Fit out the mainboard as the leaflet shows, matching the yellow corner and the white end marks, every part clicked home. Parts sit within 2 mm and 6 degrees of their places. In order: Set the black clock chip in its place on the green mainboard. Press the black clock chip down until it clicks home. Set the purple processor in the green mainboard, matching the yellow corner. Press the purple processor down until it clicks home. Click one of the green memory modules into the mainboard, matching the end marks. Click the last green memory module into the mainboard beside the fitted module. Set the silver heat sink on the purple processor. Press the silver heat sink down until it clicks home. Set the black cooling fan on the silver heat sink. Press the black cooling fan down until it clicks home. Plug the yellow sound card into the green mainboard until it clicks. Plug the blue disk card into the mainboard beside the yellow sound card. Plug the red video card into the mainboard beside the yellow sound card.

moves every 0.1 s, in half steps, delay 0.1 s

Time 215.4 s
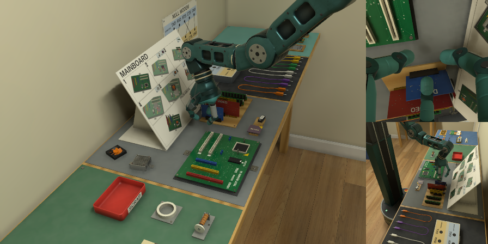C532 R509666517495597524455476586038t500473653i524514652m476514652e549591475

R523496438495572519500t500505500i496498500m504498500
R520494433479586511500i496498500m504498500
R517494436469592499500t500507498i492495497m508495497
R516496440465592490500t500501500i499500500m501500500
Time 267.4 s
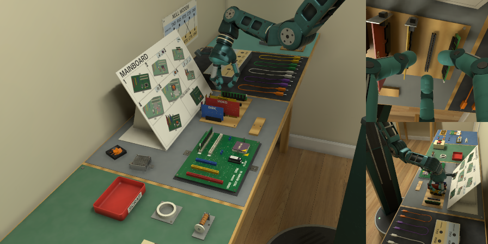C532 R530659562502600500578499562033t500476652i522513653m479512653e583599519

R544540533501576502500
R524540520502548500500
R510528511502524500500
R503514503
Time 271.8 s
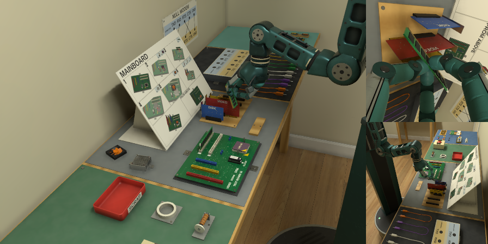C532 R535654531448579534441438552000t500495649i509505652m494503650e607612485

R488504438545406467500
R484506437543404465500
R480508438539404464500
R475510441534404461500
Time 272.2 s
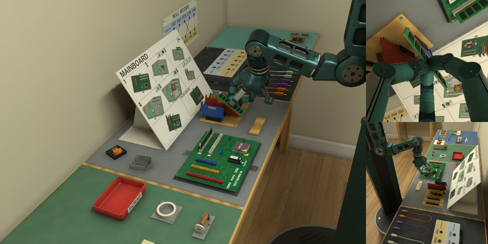C532 R532655516448583522415454473000t500495649i509505652m494503650e610612483

R468514443527406455500
R461518446522406450500
R457522449513406446500
R452524450508408442500
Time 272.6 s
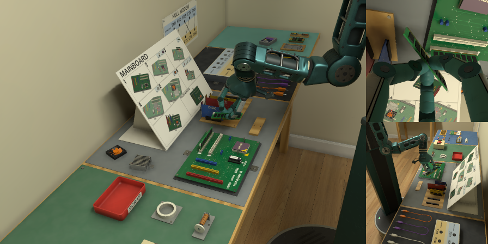C532 R526658506466594509438485423000t500495649i509505652m494503650e602611483

R450526449502410447500
R452530452500414455500
R464534463500432473500
R479536475500454490500
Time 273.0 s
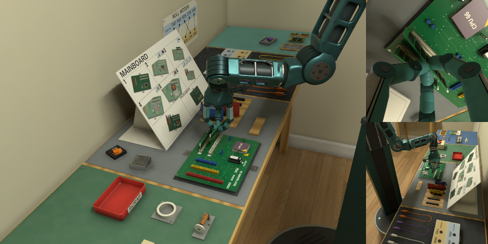C532 R516665495500600500498500400000t500495649i509505652m494503650e581607481

R493524488500476500500
hold
hold
hold
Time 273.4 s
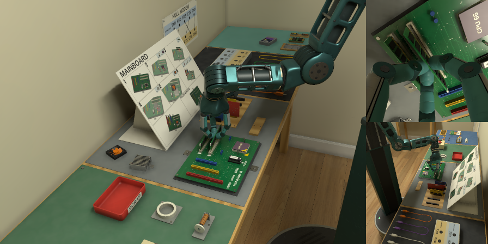C532 R515668493501600500509500400000t500495649i509505652m494503650e582607481

hold
R500504502492504500500
R499508504485506501500
R497510503487506501500
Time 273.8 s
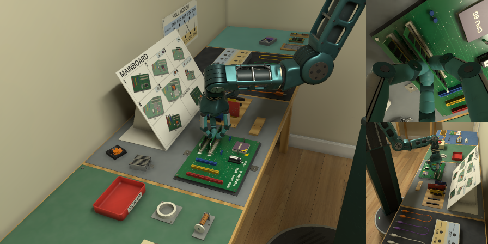C532 R515669493501600497507496400000t500495649i509505652m494503650e582607481

R500512502
R500514500
R500514500
R500508500
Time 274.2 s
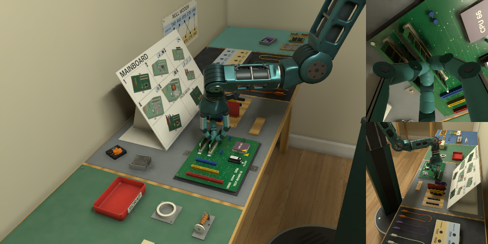C532 R515672493500600493505493400000t500495649i509505652m494503650e581607482

hold
hold
R500512500
R500520500
R500526500i456475447m540477451
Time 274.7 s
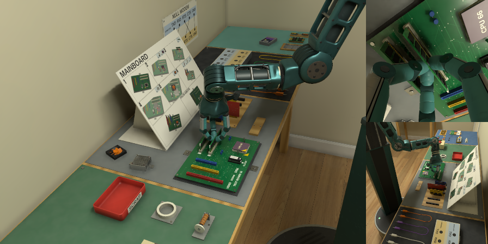C532 R515672493500600493505493400000t500495649i509505652m495503650e581607482

R500530500
R500532500
R500530500i456475449
R500520500m539477452
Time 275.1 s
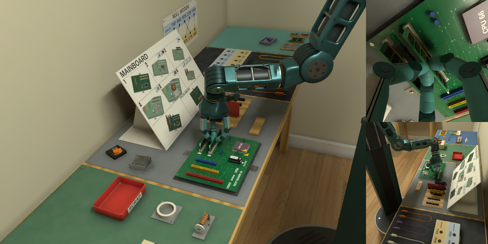C532 R515672493499600493505493400000t500495648i509505651m495503649e580606482

R500506500
R500500500
R500494500
hold
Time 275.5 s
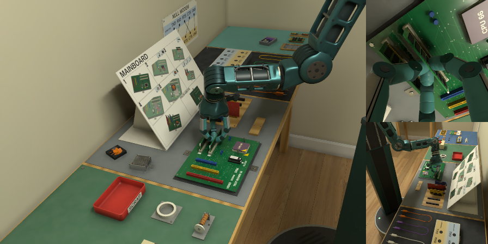C532 R515672493500600493505493400000t500495648i509505651m495503650e581607482

Ri456475448
hold
hold
Rt500529476i458476454m537479457
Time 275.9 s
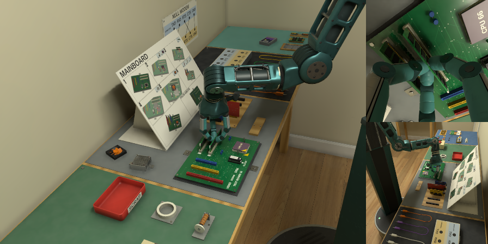C532 R515672493500600493505493400000t500495648i509505651m495503650e581607482

Rt500515490i472484478m523486480
Rt500497501i494497497m501499498
Rt500490504i504502501m492504503
Rt500490504i504502501
Rt500491503m493504502
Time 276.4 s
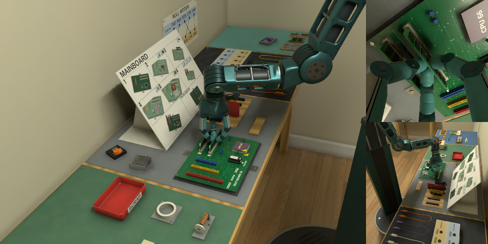C532 R515672493500600493505493400010t500487652i513507652m490506651e581607482

Rt500496501i502501500m497502501
Rt500500499i501500500
Rt500501500i499500500
Rt500501500
Rt500501500
R500494500t500494500i505503500m495503500
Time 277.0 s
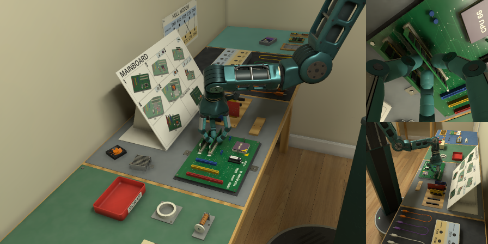C532 R515672493500600493505493400014t500484653i513508653m487508652e581607482

R500486500t500488500i510506500m490506500
R498474500t500484500i515508500m486508500
R496466499500498500500t500482500i516509500m484509500
R487460493500496498500t500484500i516509500m484509500
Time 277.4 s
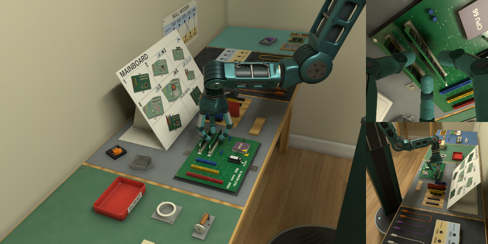C532 R515668493500600493505493400039t500471653i524514653m477514652e581607482

R475460486502492499500
R461462481504488499500
R456466477505486497500
R452466476505486497500
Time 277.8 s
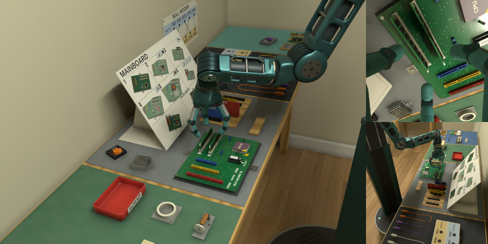C532 R508659490502600495513495401068t500458653i537521653m463521652e574604480

R451466474505484497500
R453468474507484497500
R453468474507484497500
R455470475504486499500
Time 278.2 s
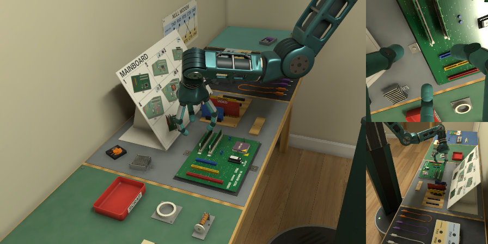C532 R498652485504600500524499403068t500458653i537521653m463521652e565599477

R456472477504488499500
R463476481504490499500
R469478484504492501500
R477484486502494500500
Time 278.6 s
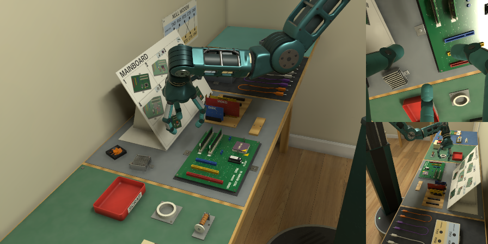C532 R490648481505600503530501405068t500458653i537521653m463521652e558594474

R482488490500496500500
R489492495500498500500
R496496499
hold
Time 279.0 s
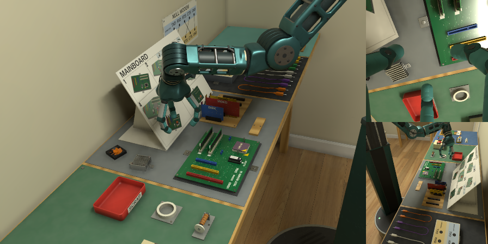C532 R487645479505600504533502406068t500458653i537521653m463521652e555591473

hold
hold
B503500503
B513500512
B526501526
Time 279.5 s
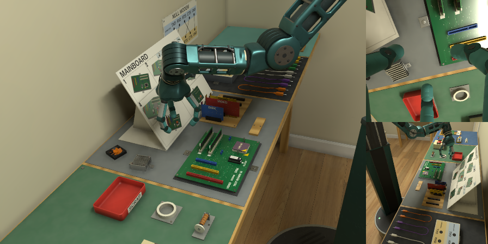C532 R487645479505600504533502406068t500458653i537521653m463521652e555591473

R497502503 B540501540
B551502551
R495504505 B560503558
B565504564
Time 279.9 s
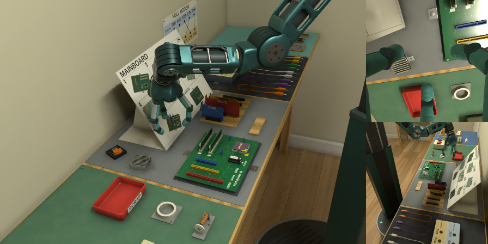C532 R479645479504600505542502409068t500458653i537521653m463521652e547591479

R499500498500498500500 B566504563
R499500498 B563504561
B557503555
B548502546
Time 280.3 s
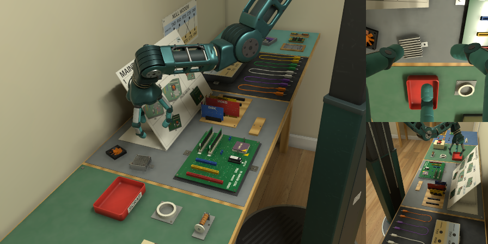C532 R463645475503600505561502420068t500458653i537521653m463521652e528591490

B536502535
B523501523
R505498497
hold
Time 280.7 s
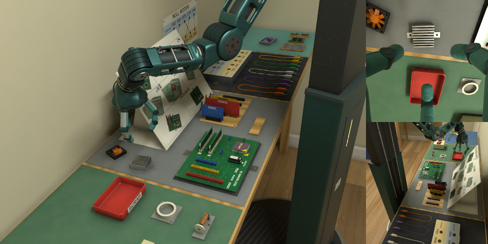C532 R456646473503600505568502426068t500458653i537521653m463521652e521591493

R506498499
hold
hold
hold
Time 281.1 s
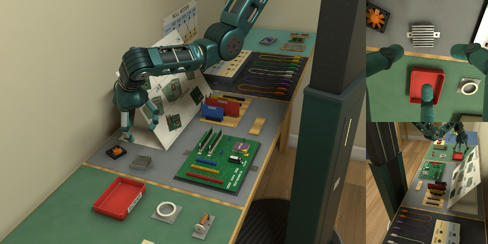C532 R457645473503600506567502426068t500458653i537521653m463521652e522591493

R498500501
R500498500500502500500
R502498499
hold
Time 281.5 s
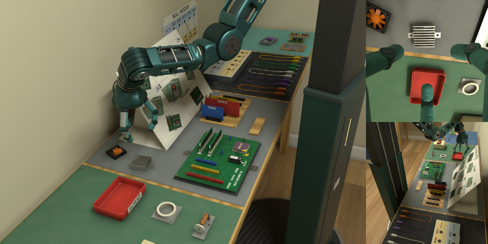C532 R456645473503600505567502426068t500458653i537521653m463521652e522591493

hold
R498506501
R498518501e500518500
R500534500e500536500
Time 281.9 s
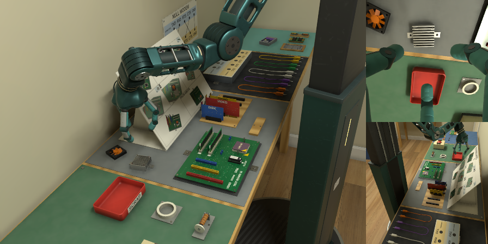C532 R456646473503600505567502425068t500458653i537521653m463521652e522592493

R502548500e500548500
R500554500e500546500
R500552500e500544500
R500544500e500542500
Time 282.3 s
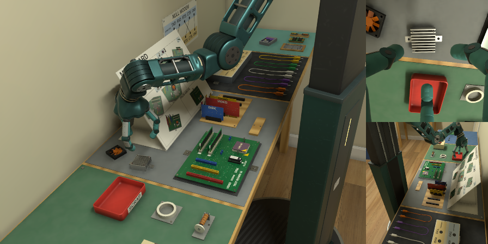C532 R456655473503600505567502425068t500458653i537521653m463521652e522599493

R500540500e500542500
R500534500e500542500
R500522500e500536500
R500506500
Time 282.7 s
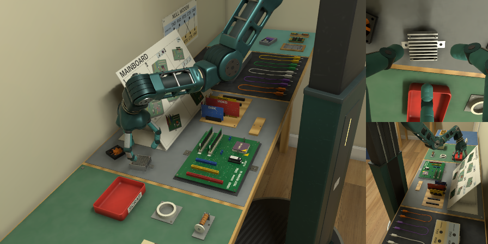C532 R456664473503600505567502426068t500458653i537521653m463521652e522608493

hold
hold
hold
R500502502
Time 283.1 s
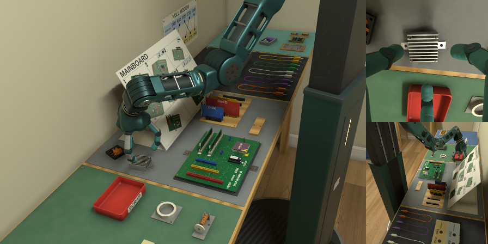C532 R456664473503600505567502426068t500458653i537521653m463521652e522610493

R495510513
R490518524500502500500
R493524521
R498526510
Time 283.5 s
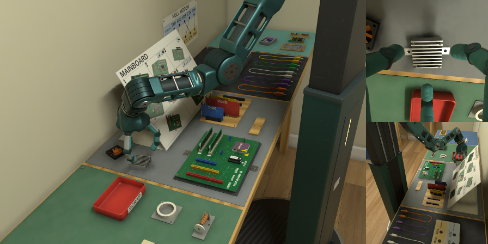C532 R455667476503600505566502425068t500458653i537521653m463521652e521611494

R500518502
hold
R500500500
hold
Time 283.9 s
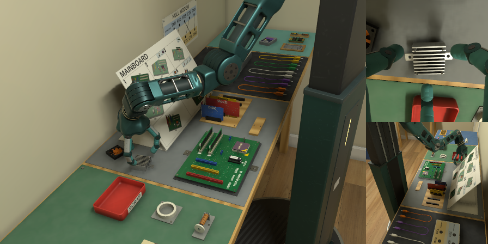C532 R455670477503600505566502425068t500458653i537521653m463521652e521611495

R500502500
R501510496500498500500
R502520490
R503528488500496500500
R502528492
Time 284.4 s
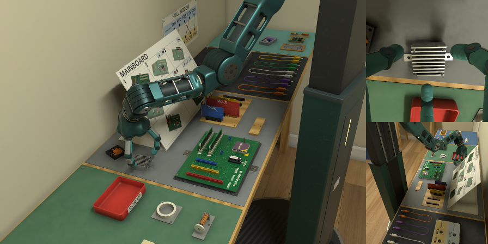C532 R455672476503600505567502426068t500458653i537521653m463521652e521611495

R499522496
R498516500
R500508500
hold
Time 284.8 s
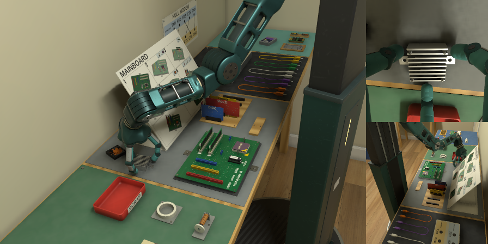C532 R455677475503600506568502426068t500458653i537521653m463521652e521610494

hold
Rt500506500i495497500m505497500
Rt500512500i490494500m510494500
Rt500512500i489494500m510494500
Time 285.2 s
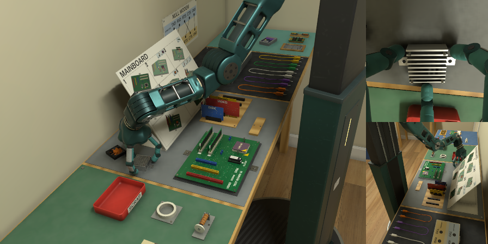C532 R455677475503600505568502426064t500461653i535520653m465520652e521610494

Rt500504500i493496500
Rt500504498i493496497m503498498
Rt500509496i486492494m508496496
Rt500514495i482490493m512493495
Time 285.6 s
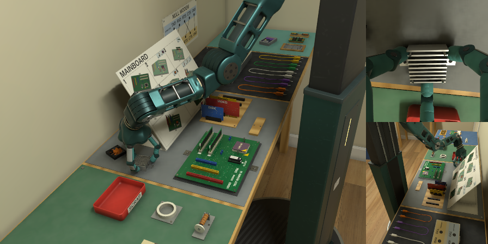C532 R455677475503600506568502426052t500464653i532518653m473516652e521610494

Ri483490494m511494496
R500500500m509495497
Ri484490494m507496497
Ri484490494
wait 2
R502486500500498500500
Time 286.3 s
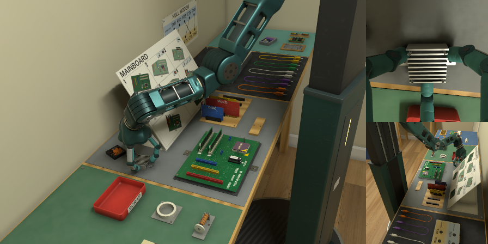C532 R455677475503600505568502426049t500465652i531518652m475514650e521610494

R510470500500494500500i484489494
R538458505500484500500i484489494m507496498
R568456510500472500500i484489494
R593454514500458500500i485489494
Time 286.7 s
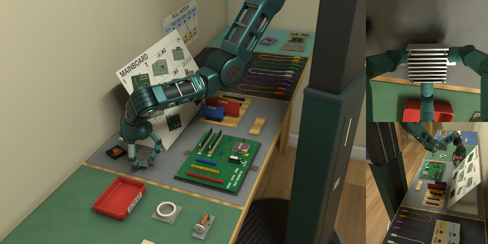C532 R460671475502600506573502432049t500465652i531518652m475514651e529617498

R607454517500448500500i485489494
R619464518502438500500i485489494
R629474520502430499500i485488494
R633486519500424498500i485488494
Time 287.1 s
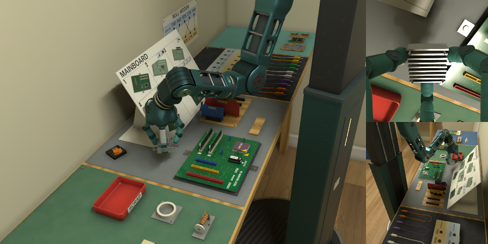C532 R479663478499600506591503459049t500465652i531518652m475514651e545626506

R635494520500422498500i485488494
R637502522500424498500i485488494
R637508522500428498500i485488494
R633512519500434498500i485488494
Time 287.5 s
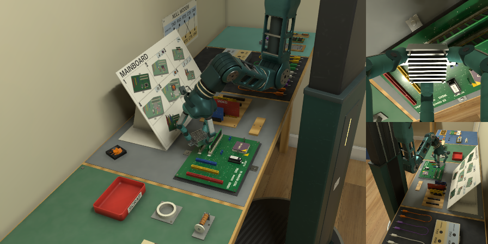C532 R506661482496600506599503511049t500465652i531518652m475514651e568631524

R629514518500440498500i485487494m506496498
R604520514500454498500i485487494m506496498
R568530510499472498500i486487494m506496498
R532528503499486498500i486487494m506496498
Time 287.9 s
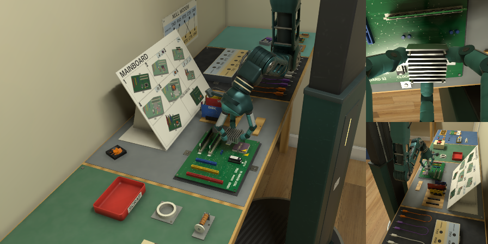C532 R532664485494600505586503551049t500465652i531518652m475514651e581627546

R512516501i486487494m506496498
Ri486487494m506496498
R500500500i486487494m506496498
Rt500514495i486486493m506496498
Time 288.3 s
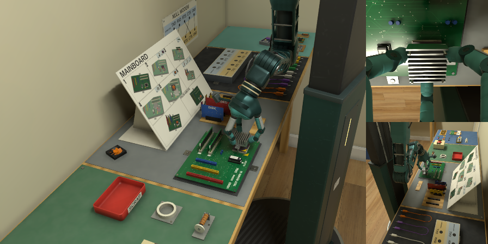C532 R536667486494600504583503556049t500465652i531518652m475514651e582626551

R500500500i486486493m506496498
R502504499502500500500t500513496i486487494m506496498
R503506497501500502500i486486494m506496498
R500508498i486486494m505496498
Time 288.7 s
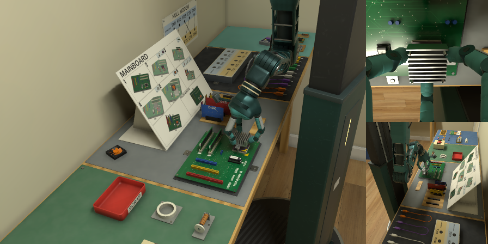C532 R536668486494600504583502556049t500466652i531518652m475514651e582626551

R500510498i486486494m505496498
R500512500i486486494
R500514500i486486494
R500514502i486486494
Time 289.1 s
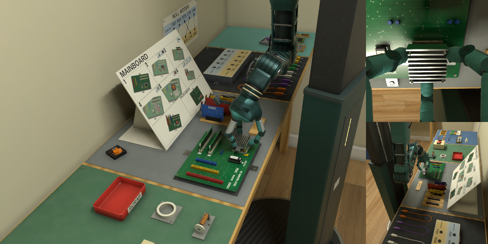C532 R536670485494600504583503556049t500466652i531518652m475514651e581625552

R500510500i486486494m505497499
Ri486486494
Ri486486494
Ri486486494
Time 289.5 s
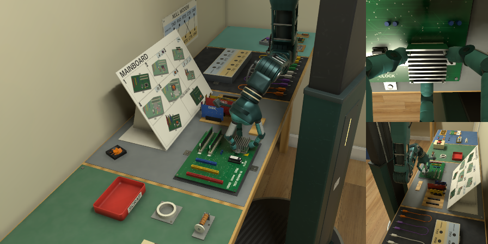C532 R536672485493600504583503556049t500466652i531518652m475515651e581625552

Ri486488495m504497499
Rt500506498i494493498m502499499
Rt500499500i500500501m499500500
Ri501500500
Rt500499500i501501500m498501500
Rt500498500i501501499m498501500
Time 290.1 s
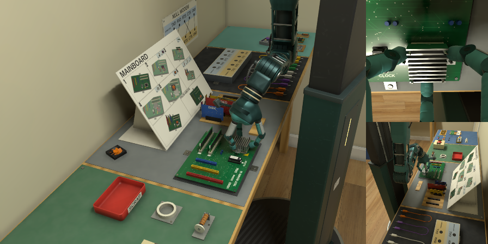C532 R536672485494600504583503556054t500463652i533519652m473515651e581625552

Rt500497500i502501499m497502500
Rt500495500i505503500m492504501
Ri504502500
Rt500498500i502501501m494504501
Ri499500500
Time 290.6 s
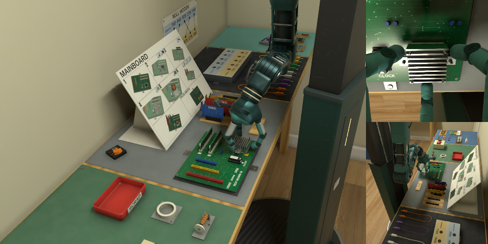C532 R536672485494600504583503556065t500458652i537521652m467519652e581625552

hold
hold
R500490500
R500472500
R500462500
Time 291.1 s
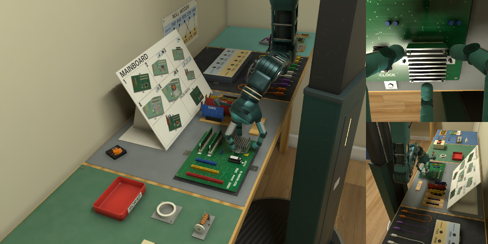C532 R536670485493600504583503556066t500458652i536521652m465520652e581625552

R500462500
R500472500
hold
hold
